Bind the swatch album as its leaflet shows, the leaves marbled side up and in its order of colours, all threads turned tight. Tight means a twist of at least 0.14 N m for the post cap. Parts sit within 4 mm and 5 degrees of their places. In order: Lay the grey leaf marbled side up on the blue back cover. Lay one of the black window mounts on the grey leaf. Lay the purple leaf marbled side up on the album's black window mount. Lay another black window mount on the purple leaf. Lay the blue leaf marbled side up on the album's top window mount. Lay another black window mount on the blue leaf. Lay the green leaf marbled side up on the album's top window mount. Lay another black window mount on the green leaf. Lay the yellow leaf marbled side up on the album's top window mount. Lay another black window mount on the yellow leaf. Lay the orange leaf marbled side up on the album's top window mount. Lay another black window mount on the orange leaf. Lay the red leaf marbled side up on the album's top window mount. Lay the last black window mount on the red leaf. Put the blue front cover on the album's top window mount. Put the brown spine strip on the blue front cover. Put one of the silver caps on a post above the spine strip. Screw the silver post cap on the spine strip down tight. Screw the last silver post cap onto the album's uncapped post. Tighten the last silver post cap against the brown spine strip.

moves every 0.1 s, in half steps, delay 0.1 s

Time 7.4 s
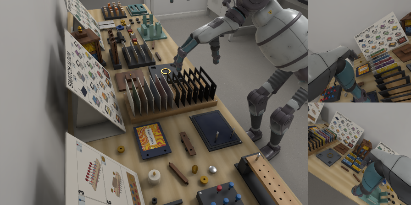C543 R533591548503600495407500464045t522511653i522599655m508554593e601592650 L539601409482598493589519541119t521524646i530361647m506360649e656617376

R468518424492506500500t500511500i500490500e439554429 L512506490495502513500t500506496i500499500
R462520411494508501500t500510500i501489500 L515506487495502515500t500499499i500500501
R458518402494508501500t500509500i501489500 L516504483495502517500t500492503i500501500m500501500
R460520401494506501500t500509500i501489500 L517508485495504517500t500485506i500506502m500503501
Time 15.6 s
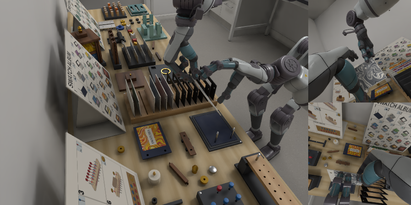C543 R533607397556582486417556497000t521550652i525567654m509556578e563576512 L549612389422557475554582516119t521522647i530362648m506361649e709643373

L464520499504496501500t500494504i500506504m500506504
L467520500502496500500t500491505i500509505m500509505
L482510499500496500500t500490504i500511504m500510503
Lt500489503i500511503m500511502
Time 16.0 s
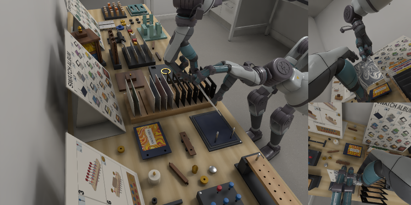C543 R532607397556582486417556497000t521550652i525567654m509556578e563576512 L543616389422557474554582519119t521516651i530369653m506368654e703647377

R502498500 L500500500t500490502i500509501m500510501
Lt500494501i500505500m500506500
Lt500506499i500504500m500505500
Lt500511497i500504500m500505500
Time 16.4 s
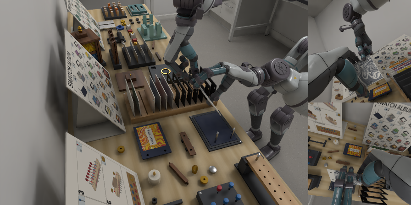C543 R533607397556582486417556497000t521550652i525567654m509556578e563576512 L543616389422557474554582520105t521506653i530380655m506380654e703647378

Lt501495501i500501500m500501500
Lt501485503i500503501m500501500
Rt504516494 Lt500477503i500508501m500503500
Lt500478502i500512501m500505500
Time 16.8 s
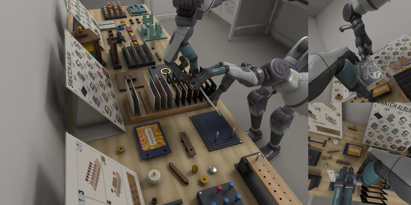C543 R533607397556582486417556497000t521550652i525567654m509556578e563576512 L543616389422557474554582520101t521504654i530383655m506382655e703647378

Lt501481501m500506500
Rt503512496i502489496
Rt501504499i501496499 Lm500506500
Rt500499500i500501500
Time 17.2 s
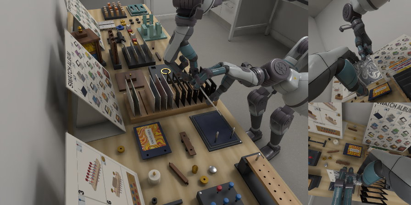C543 R533607397556582486417556497000t522550653i525567654m509556578e563576512 L543616389422557474554582519099t521502654i530383655m506383655e703647378

hold
Rt500499500
Ri500501500
hold
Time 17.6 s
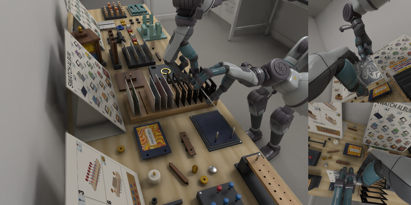C543 R533607397556582486417556497000t521547653i525569655m509556578e563576512 L543616389422557474554582519098t521502654i530383655m506383655e703647378

hold
R500498502 L502502500
R490482510500500502500i500499499 L513516498503500496500
R485472524499500506500 L524530494504502491500e529484479
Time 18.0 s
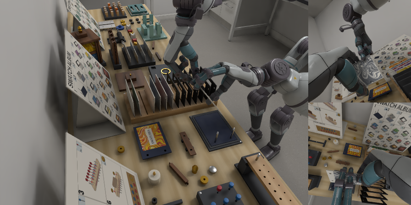C543 R531605399555582485417555497000t521548653i525569654m509556578e562575513 L545618388423559475555581520098t521502654i530383655m506384655e704647378

R505488548495500513500 L524528494508502481500e520460459
R533514572494500521500t500499500i499501501m500499505 L517520495512502472500e502444449
R544528586493500525500t500498500i499502501 L513514498513504466500
R546532588491500525500i500502501m500499510 L512514500513504466500
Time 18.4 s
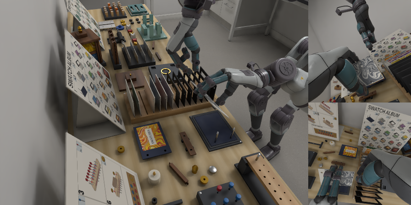C543 R536607412542589482409542495000t521547653i524570655m509555582e557582532 L549623388434573480569568524098t521502654i530383655m506384655e706637368

R548534587493500525500t500498500m500500506e489538616 L513514496513504466500
R549534585493500525500i500501500e495530611 L513516494513504464500t502483502i499513501
R549532585493498525500m500500505e501530608 L513516494515504464500
R548534587493498523500e506530603 L513518494515504464500
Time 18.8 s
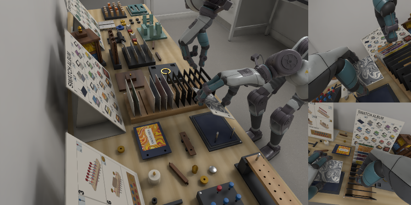C543 R545614430523594476403522493000t521545653i524571655m509554589e556590557 L552628387455589490584546528098t522502654i529383655m506384655e702626361

R548534587493500525500e511524600 L511514496513504466500
R547536585493500525500e516524597 L511518496513504466500
R539540569494500519500e517524579 L511518496513502466500
R529548550497500514500 L511518496513502466500
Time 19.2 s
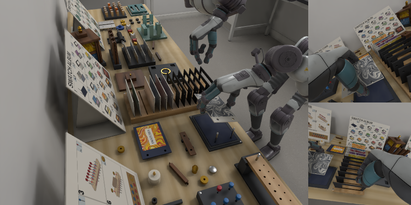C543 R554622448505595470400503493000t521545653i524571655m509554593e559595578 L556632387479598501593520529098t522502654i529383655m506385655e696619359

R513542525 L509524496512504468500
R505532507 L507528495511504474500
R500518500 L505528497507502483500
L500524498501500494500
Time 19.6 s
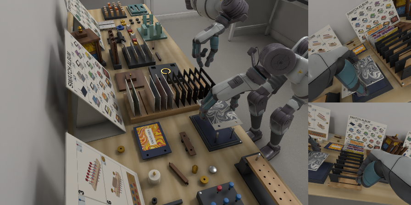C543 R555629451503595470400500493000t521545653i524571655m509554593e561599582 L559639387498600509596499528098t522502654i529383655m506385655e691618359

L500516500
hold
L500502500
hold
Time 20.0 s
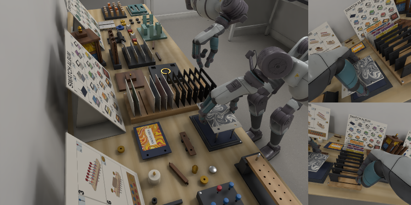C543 R555629451503595470400500493000t521545653i524571655m509554593e561599582 L559640387498600508596500528098t522502654i529383655m506385655e691618359

hold
hold
R500512500 L502510500502498502500t500483501m500503500
R500524500 L504520503504498503500
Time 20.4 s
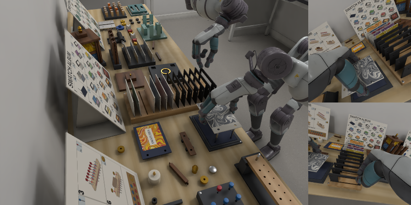C543 R555630451503595470400500493000t521545653i524571655m509554593e561599582 L559641387497600509596500528098t522502654i529383655m506384655e692619360

R500528500500498500500 L502520500
R500522498 L500510500
R502518500500500502500e502504502 L498504502
R504514501e502502502 L498502502
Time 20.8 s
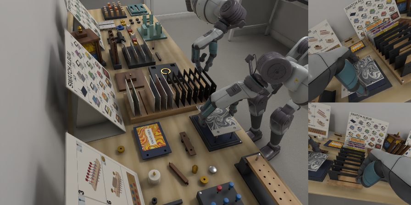C543 R555635451502595470400500492000t521545653i524571655m509554593e562601583 L559644387497599510596500529097t522502654i529383655m506384655e693620360

R502508500500500502500e502502502 L498502498
L501502496
L502502498
L504500501
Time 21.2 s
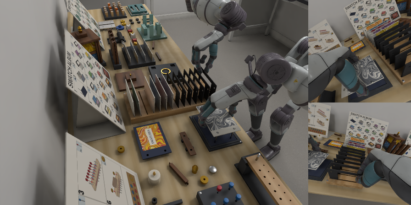C543 R556636451502595470400499492000t521545653i524571655m509554593e562602583 L559645387497599510596500529097t522502654i529383655m506384655e693620360

L504500503
L499502504
L498506502
L498510500
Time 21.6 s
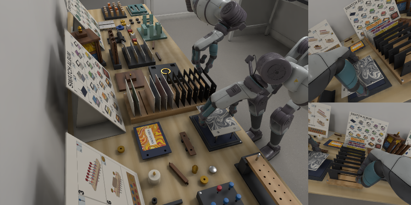C543 R556636451502595470400499492000t521545653i524571655m509554593e562602583 L559645387497599510596500529097t522502654i529383655m506384655e693621360

L500508498
hold
L500500500
hold
Ri500499500 L500502500
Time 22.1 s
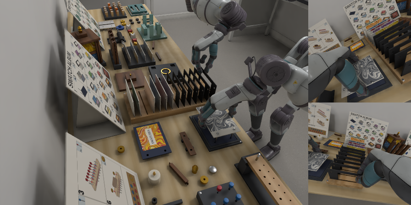C543 R556636451502595470400499492000t521545653i524571655m509554593e562602583 L559646387497599510596500529097t522502654i529383655m506384655e693621360

Rt500504500i500496500 L500518500502500500500
L500536500e510508502
Ri500495500 L500538500
Rt500499500i500498500 L500528500
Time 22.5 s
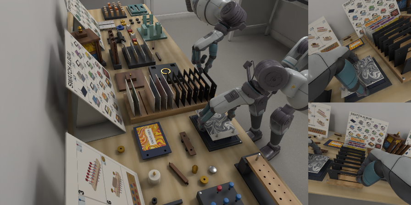C543 R556636451502595470400499492000t521547653i524568655m509554593e562602583 L559652387497599511596500529097t522502654i529383655m506384655e695623361

Rt501505498i501493497m500500499 L500516500
Rt502513496i502487495m500499496 L500506500
Rt502518493i503484493
Rt502517494m500500496 Lt500484501
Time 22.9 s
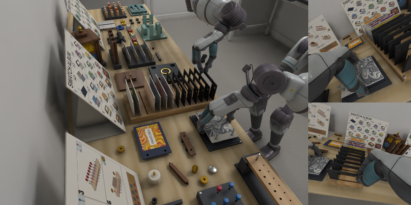C543 R556636451502595470400499492000t521549652i525566654m509553589e562602583 L559654387496599510596501529097t522502654i529383655m506384654e695623361

Rm500500496
Rm500500496
Rm500500496 Lt500492501i500506501m500501500
Lt501500500i500499500m500501500
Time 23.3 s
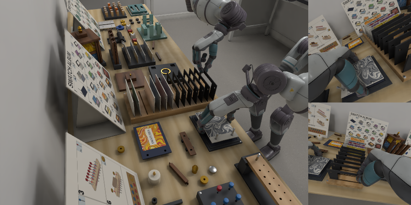C543 R556636451502595470400499492000t521549652i525566654m509554584e562602583 L559654387496599510596501529098t521502653i529383655m506384654e695623361

Rm500500496 Lm500499500
Lt500500501
Lt500500501i500499500m500498500
Rm500501498 Lt500500501m500498500
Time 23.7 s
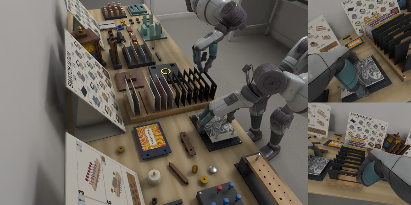C543 R556636451502595470400499492000t521549652i525566654m509554581e562602583 L559654387496599510596501529102t521505654i529381655m506384654e695623361

Lt500504500i500495500m500493500
Lt500508498i500492499m500486500
Rm500501499 Lt500510497i500493499m500483499
Lt500510496i500490497m500488498
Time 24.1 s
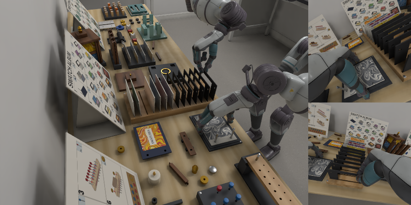C543 R556636451502595470400499492000t521549652i525566654m509555579e562602583 L559654387497599511596500529119t522512652i530373654m506370654e695624361

Lt500510494i500489495m500492496
Lt500509495i500491495m500494496
Lt500504497
hold
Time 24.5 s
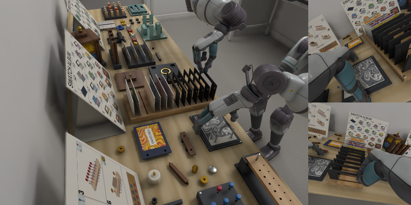C543 R556636451502595470400499492000t521549652i525566654m509556579e562602583 L559654387497599511596500529119t522523647i530362649m506361649e695623361

hold
hold
R500488500
R498466500
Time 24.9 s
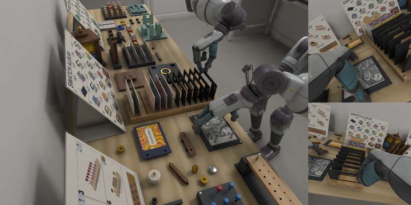C543 R556635451502595470400499492000t521549652i525566654m509556579e562601583 L559654387497599511596500529119t522522647i530362648m506360649e695624361

R498442500
R498426500e486462489
R498412500e485454485 L500484500
R500402498e483450482 L500458500500500502500
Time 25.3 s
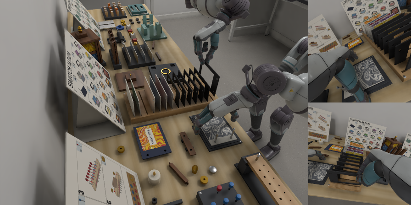C543 R555619451501595470400499492000t521549652i525566654m509556579e559594581 L559653387497599511596500529119t522522647i530362648m506360649e695623361

R491406492501500494500e485450475 L502436500496498511500
R476420479504500489500e485456464 L507430504491498523500
R455444461506500481500e486466448 L508432502488498530500
R434480442507500473500e488482435 L506442501486498532500
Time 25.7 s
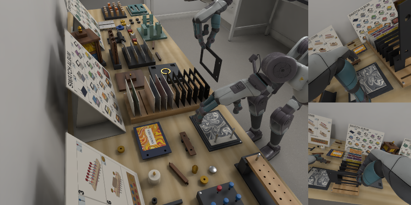C543 R549602445512595473401510492000t521549652i525566654m509556578e556585573 L559637387479598503594520529119t522522647i530362648m506360649e700621359

R420504429508500469500e491490419 L504448501485498534500
R417512427509502467500e495492413 L504448501485498534500
R418512429509502467500e498488408 L506450503485498534500
R418510431508500469500e501484400 L508448502485498536500
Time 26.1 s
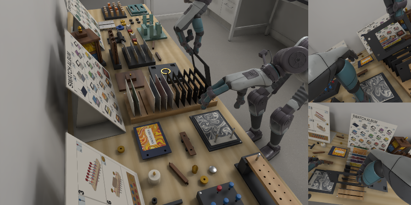C543 R534604431534592479406534494000t521549652i525566654m509556578e554582554 L559626387458591493586542528119t522522646i530362648m506360649e708622358

R424510428508502471500e507480393 L508448502485498534500
R433512426507502473500e512474384 L506452501486498532500
R456512422506502479500 L502456502485498534500
R500512418502502488500 L499456504487498534500
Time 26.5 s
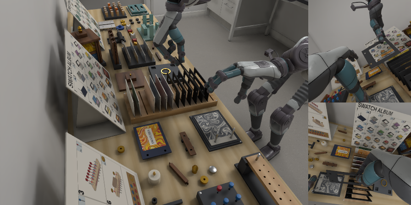C543 R521606416554583484416554497000t521549652i525566654m509556578e557577529 L559614387437576483573565523119t522522646i530362648m506360649e714628361

R537510417501502496500 L489466506488498532500
R551506428t504516494 L467490510486498530500
R546506444 L453512513489498524500
R530506463500500502500e509496475 L457520512493500515500
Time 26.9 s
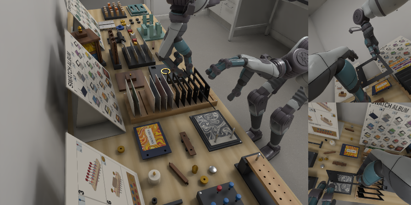C543 R531607400556582484417556498000t521549652i525566654m509556578e562577515 L553610388423559476557580517119t522522646i530362648m506360649e712640370

R516504479 L472516507496500507500
L487506504
R505500497
hold
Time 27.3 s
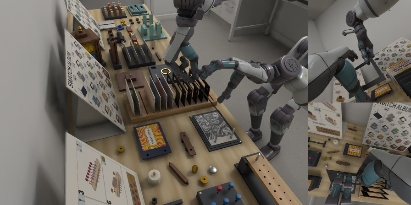C543 R533607397555582485417556497000t522549652i525566654m509556578e562576513 L549612389421557475554582516119t522522646i530362648m506360649e709644373

L500502500
hold
hold
L483510495500498498500t500499501i500501501m500503502
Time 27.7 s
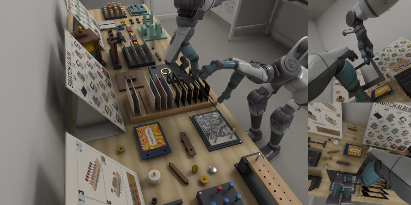C543 R533607397555582484417556497000t522549652i525566654m509556578e562576513 L549612389421557475554582516119t522522646i530362648m506360649e709644374

L467520491501496496500t500495503i500505503m500507504e470504506
L471518492t500492505i500508505m500510505e475502503
L485510495t500490505i500510505m500511503e487502504
L494504497t500490504i500511504m500511502e495500503
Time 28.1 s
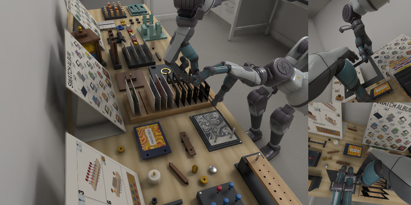C543 R533608397555582485417556497000t522549652i525566654m509556578e562576513 L544616388423558474556581517119t521515651i530369653m506371654e704645375

Lt500490502i500511501m500510500
Lt500492501i500509500m500505500
Li500504500m500505500
Lt500496500i500504500m500505500
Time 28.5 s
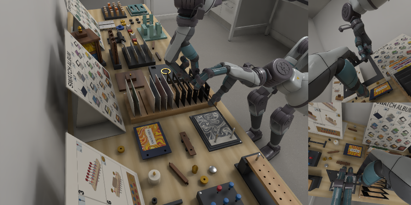C543 R533607397555582484417556497000t522549652i525566654m509556578e562576513 L544616388423558474555581517104t522505653i529381654m506380654e704645375

Lt500494501i500505501m500502500
Lt500487502i500509501m500503500
Lt500480502i500512501m500505500
hold
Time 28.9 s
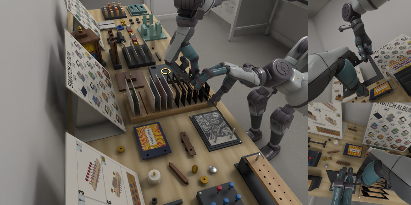C543 R533607397555582484417556497000t521549652i525566654m509556578e562576513 L544616387423558474555581517099t521502654i530383655m506383654e704645375

Lt501481501i500514501m500506500
Rt503512496i502488496
Rt501504499i501496499
Rt500499500i500500499
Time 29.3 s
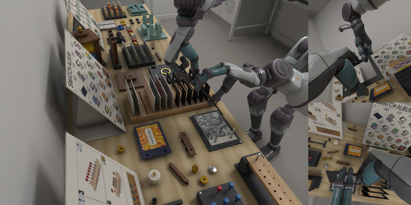C543 R533607397555582484417556497000t521549652i525567655m509556578e562576513 L544616387423558474555581517098t521502653i530383655m506384654e704645375

Ri500500499
R498498502t500499500i499500500 L502502500500500498500t501483502i499512501m500504500
R484484507500500502500 L513516498501500494500t501484502
R470472519499500506500 L524530494504500491500m500503500
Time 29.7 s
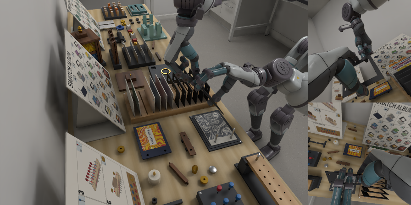C543 R531605398555582484416555497000t521547653i525568655m509556578e562575513 L546618387425560474558580518097t521502654i529383655m506385654e706644374

R461490543495500515500i500500499 L524528494510500482500t502483501
R456520567493500527500i500502500m500499506 L517520497512502472500t502481501i500513501m500503500
R454538581490500533500t500499500i499503500m500499505e469534614 L510516502513504466500i500514501
R454540581490500533500t500498501i499503501m500499509 L510516500515504466500t501483501i500514501
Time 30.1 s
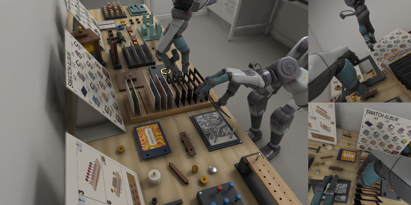C543 R522609410539590480408539495000t521547652i524569655m509554583e557579530 L549623387436574480571567523097t522501653i530383654m506385654e707635367

R456538577490500533500m500501506 L513516496515502466500t501485501i500512501
R459540574491498533500i500501500m500501505 L515518497515502466500t501486502i500511501m500502500e479446469
R457540575491498533500m500500505 L513518496515504466500t501487502i500510501m500501500
R457542575490500531500 L511518496515504466500t501489501i499509501
